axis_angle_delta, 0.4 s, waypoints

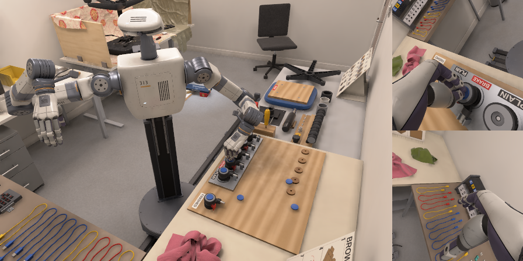R 379 -364 416, 0 0 -100, 100 0 0, 96, tips 15 -12 123, 21 106 124, 4 106 125, -13 107 122, -28 104 102. L 330 291 88, 0 1 -100, -28 96 1, 0, tips 16 -44 124, 24 -51 125, 6 -48 124, -10 -41 57, -22 -41 52. Base. Camera 1268 -71 959, -80 17 -58, 25 97 -5

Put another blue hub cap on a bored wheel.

right position: 0.0 0.0 0.0
left position: 4.8 -0.8 1.1; rotation: -0.91 -0.39 0.13 0.3; gripper: 3.3; thumb: -0.1 2.3 0.0; index: 0.1 -2.0 0.0; middle: 0.0 -2.4 0.1; ring: 0.0 0.1 0.6; little: 0.1 0.2 0.7
